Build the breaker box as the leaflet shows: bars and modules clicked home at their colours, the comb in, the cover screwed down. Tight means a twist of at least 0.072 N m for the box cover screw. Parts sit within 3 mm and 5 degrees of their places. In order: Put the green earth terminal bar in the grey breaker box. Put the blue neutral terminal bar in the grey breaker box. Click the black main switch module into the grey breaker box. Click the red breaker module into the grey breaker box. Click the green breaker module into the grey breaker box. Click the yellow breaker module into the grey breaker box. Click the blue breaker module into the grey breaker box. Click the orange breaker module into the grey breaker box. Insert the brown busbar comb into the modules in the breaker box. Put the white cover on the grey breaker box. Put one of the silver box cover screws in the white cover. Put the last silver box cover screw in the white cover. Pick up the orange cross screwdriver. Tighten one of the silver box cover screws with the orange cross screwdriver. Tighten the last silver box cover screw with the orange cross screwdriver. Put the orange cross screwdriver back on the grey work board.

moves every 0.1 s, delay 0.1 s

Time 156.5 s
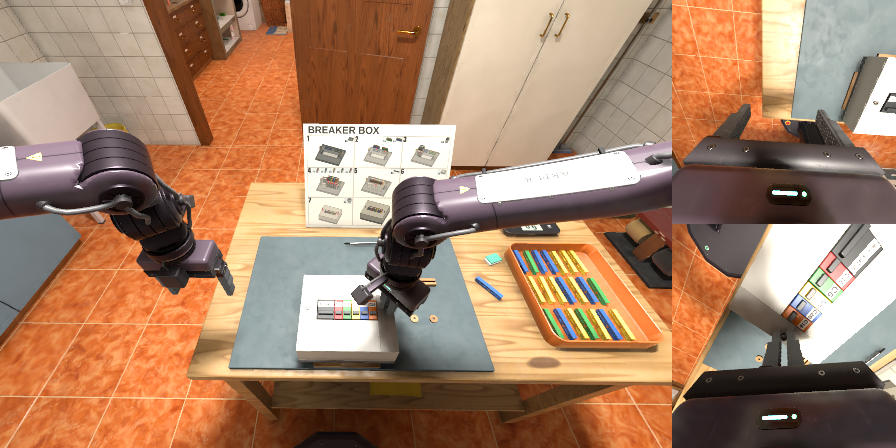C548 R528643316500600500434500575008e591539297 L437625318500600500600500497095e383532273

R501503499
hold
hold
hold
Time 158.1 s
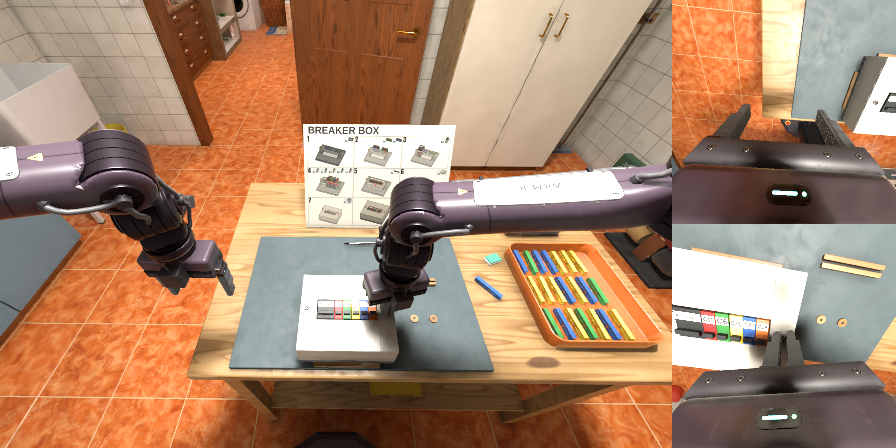C548 R528645316501600500600499501008e594548298 L437626318500600500600500497095e383532273

R501501500500557500500
R501501500500556500500e497499501
R501501500501557500500e500497500
R501501500501557500500
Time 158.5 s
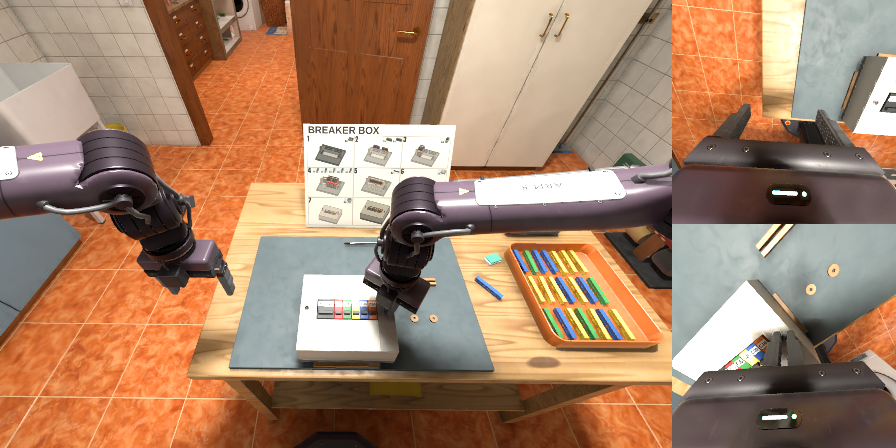C548 R528644316500600500557500418008e593546298 L437625318500600500600500497095e383532273

R501501499500557500500e498501501
R501501499500556500500e498497501
R501501499500556500500
R501500499500557500500
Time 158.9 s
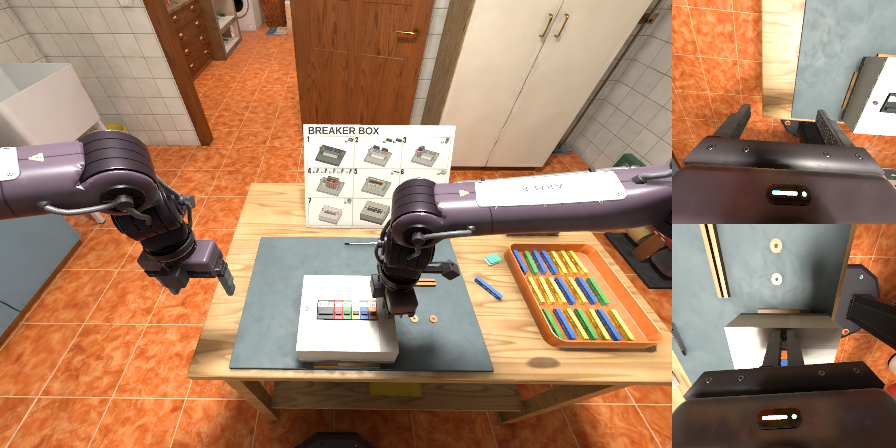C548 R528645316500600500476500403008e594548297 L437626318500600500600500497095e384532273

R501500499500557500500e498500501
R501500499500556500500e497496501
R501500499500556500500
R501500499500552500500
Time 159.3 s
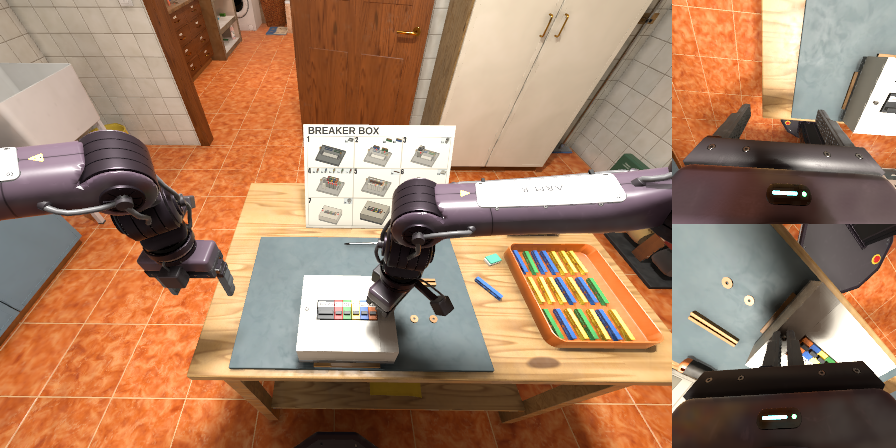C548 R528644316500600500416500446008e595549297 L437625318500600500600500497095e383532273

R501500499500532500500
R501500499500511500500
hold
hold
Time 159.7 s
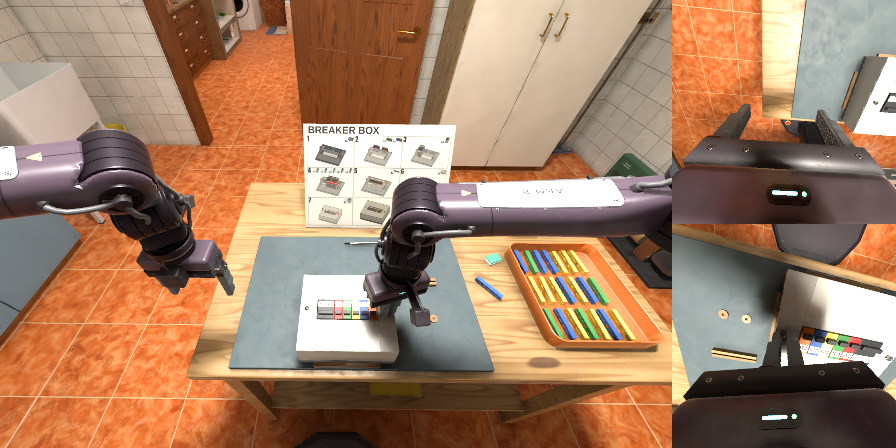C548 R528644316500600500404500472008e595551297 L437625318500600500600500497095e383532273

hold
hold
R501500499500500500515
R501500499500500500509
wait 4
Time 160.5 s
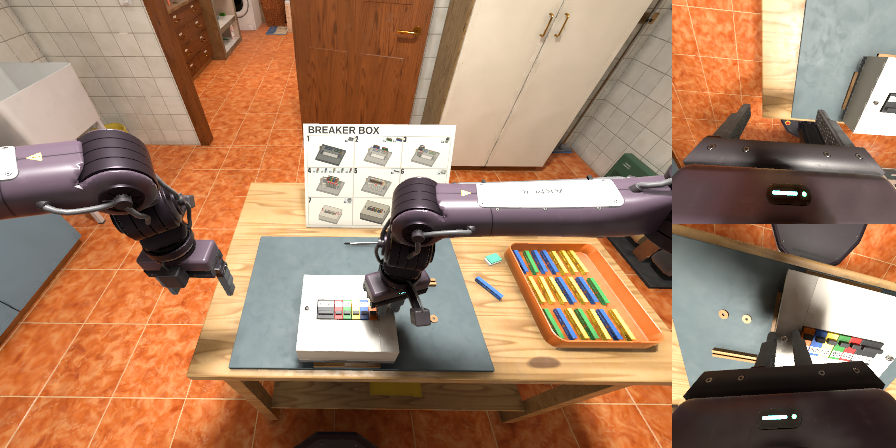C548 R528645316500600500404500472017e595551297 L437625318500600500600500497095e383532273

hold
hold
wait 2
R501495499e500491500
R501490501500499500529e498485500
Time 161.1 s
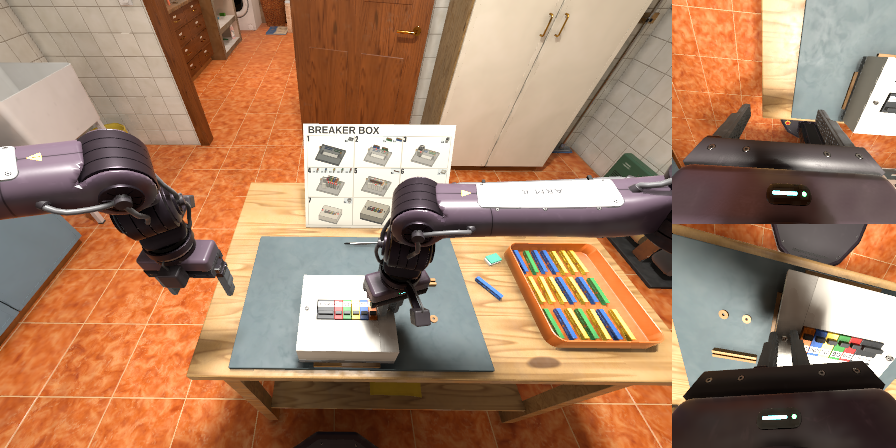C548 R528644316500600500404500472017e595550297 L437625318500600500600500497095e383532273

R501487506500496500500e496482500
R502488511500492500500e495481500
R503492519500488500500e494486501
R504498524500485500500e493494503
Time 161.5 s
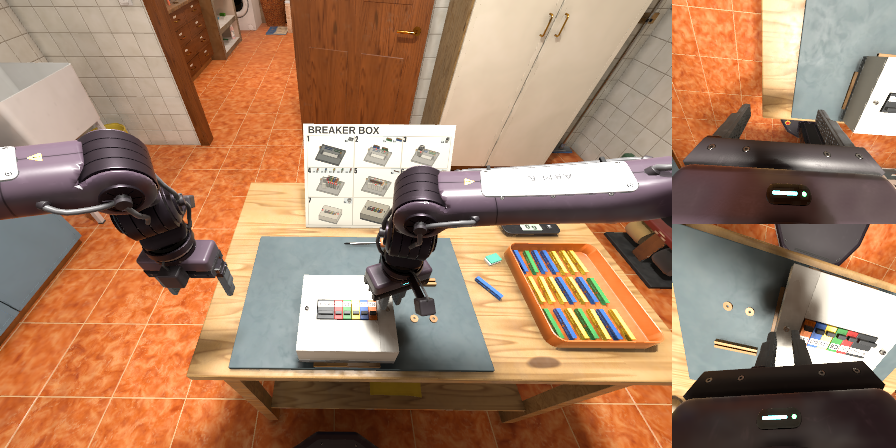C548 R529639321500600500408500461042e593542297 L437625318500600500600500497095e383532273

R504501526500483500500e492498504
R504502526501483500500e492498504
R504502526501483500500e489498505
R504502526500483500500
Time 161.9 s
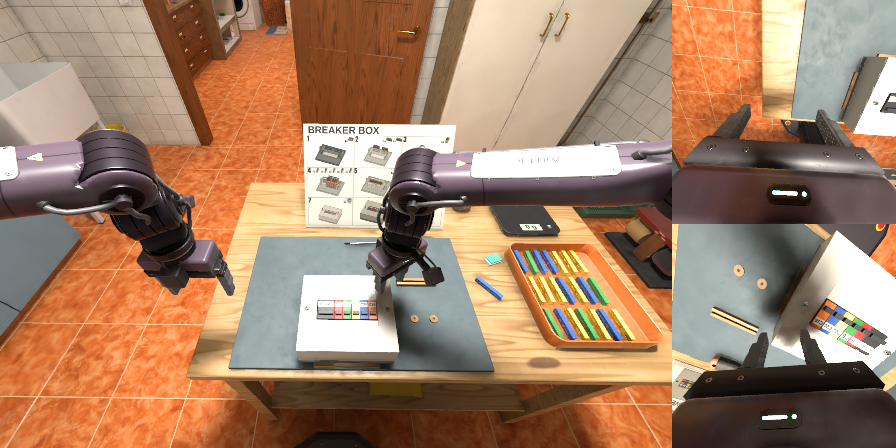C548 R531640333500600500421500439046e589541298 L437625317500600500600500497095e383532273

R504502526500482500500
R505503526501482500500
R504502527501483501500
R504502526500483500500
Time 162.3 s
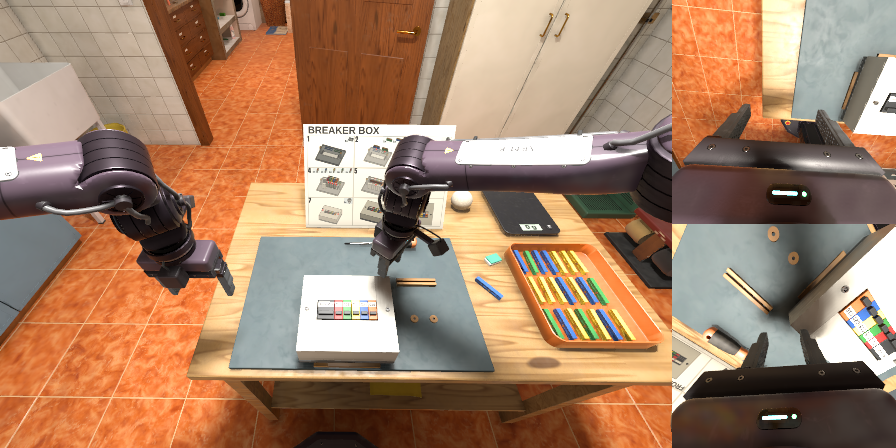C548 R532642344500600500438500422046e584541301 L437626317500600500600500497095e383532273

R504502526500483500500
R504502526501483500500
R504502527501483500500
R504502526501483500500
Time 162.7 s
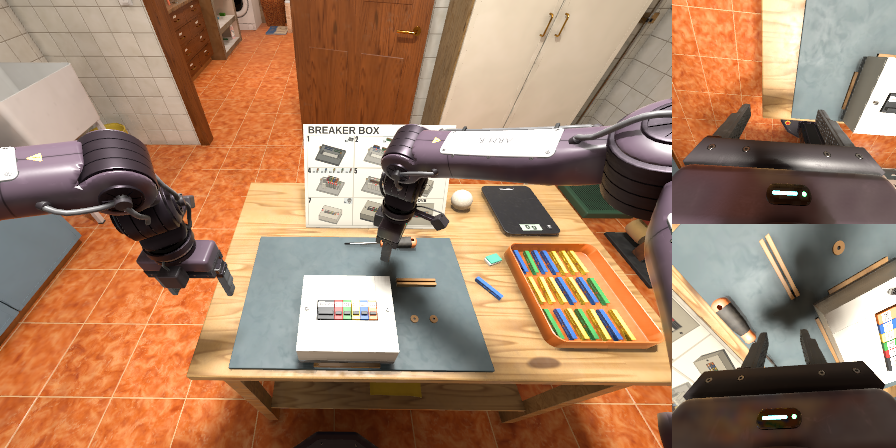C548 R534643358500600500464500407046e576542304 L437625317500600500600500497095e383532272

R504502526500483500500
R504503526500483500500
R504504523501484500500e478517506
R504505518501488500500e482520505
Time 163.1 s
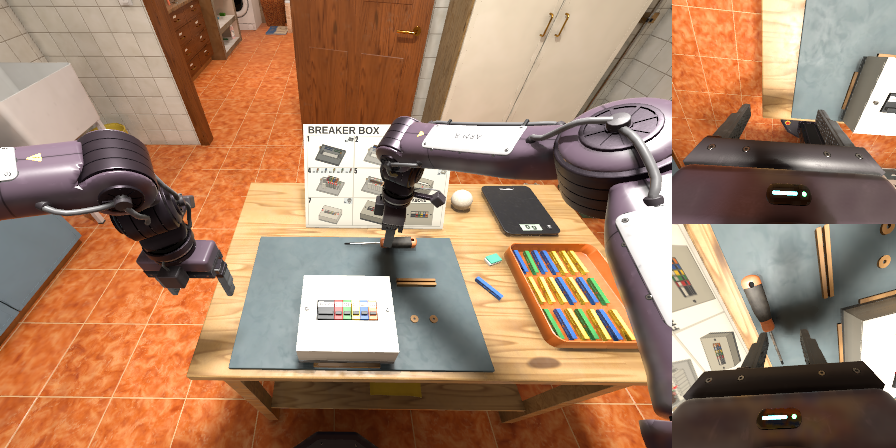C548 R535644369500600500489500401046e567546306 L437626317500600500600500497095e383532272

R503506510501493500500e486516503
R501505504501496500500e491512502
R501503500e494507501
hold
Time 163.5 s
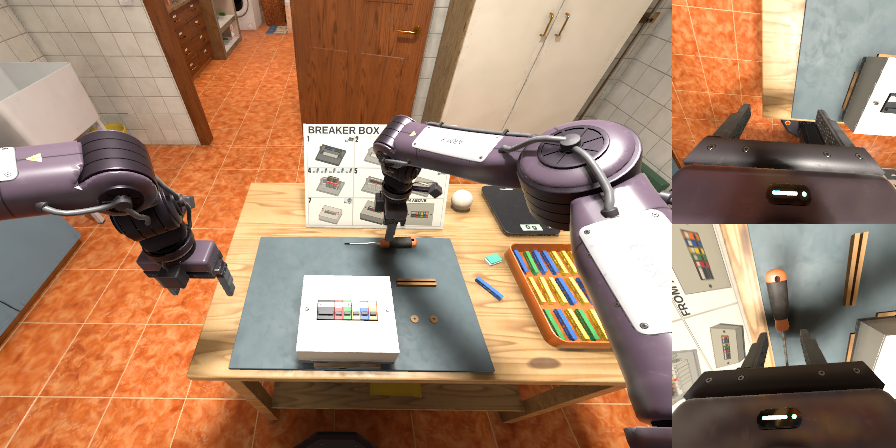C548 R536647373500600500496500400046e564550307 L437625317500600500600500497095e383532272

hold
hold
hold
hold
R503499498
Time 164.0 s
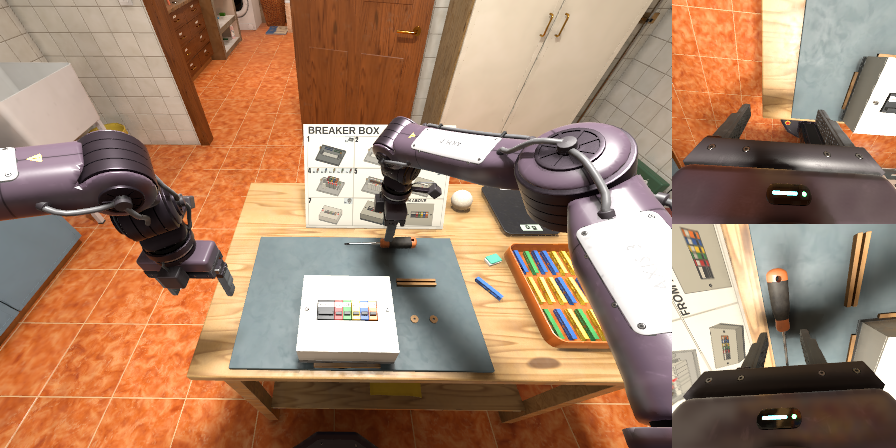C548 R536647373500600500496500400046e564550307 L437626317500600500600500497095e383532272

hold
hold
hold
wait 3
R501504498
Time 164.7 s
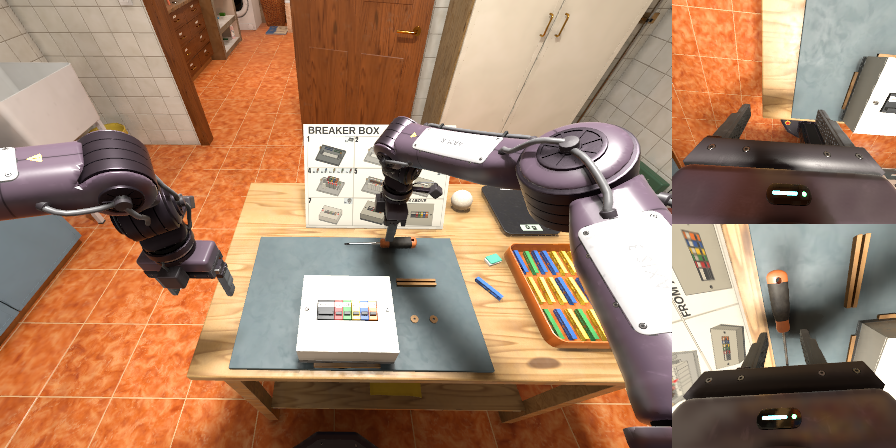C548 R536647373500600500496500400046e564550307 L437626317500600500600500497095e383532272

R500509498
R500516499500499500500
R500521499
R499523499500499500500e487525501
